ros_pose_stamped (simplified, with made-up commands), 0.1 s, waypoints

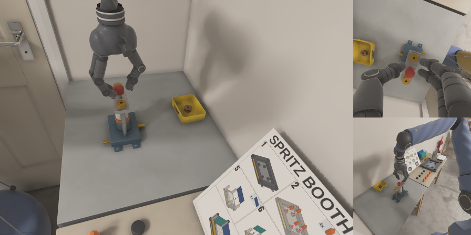R 519 -543 217, 0 -1 -100, -90 44 -1, 31, tips 0 -28 176, 15 26 178, -15 26 178. Base. Camera 168 -924 578, 65 35 -68, 54 -84 8
pose: {position: {x: 0.5186, y: -0.5432, z: 0.2175}, orientation: {x: -0.530, y: 0.848, z: -0.003, w: 0.000}}
gripper: {position: 0.0311}
thumb: {thumb_x: 0.0000, thumb_y: -0.0277, thumb_z: 0.1760}
index: {index_x: 0.0152, index_y: 0.0261, index_z: 0.1778}
middle: {middle_x: -0.0152, middle_y: 0.0257, middle_z: 0.1778}
base: {forward: 0.0000, left: 0.0000, turn_left: 0.000}

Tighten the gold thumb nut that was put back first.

pose: {position: {x: 0.5130, y: -0.5528, z: 0.1975}, orientation: {x: -0.584, y: 0.812, z: -0.003, w: 0.001}}
gripper: {position: 0.0318}
thumb: {thumb_x: 0.0000, thumb_y: -0.0275, thumb_z: 0.1762}
index: {index_x: 0.0152, index_y: 0.0267, index_z: 0.1779}
middle: {middle_x: -0.0152, middle_y: 0.0255, middle_z: 0.1778}
base: {forward: 0.0001, left: 0.0000, turn_left: 0.001}
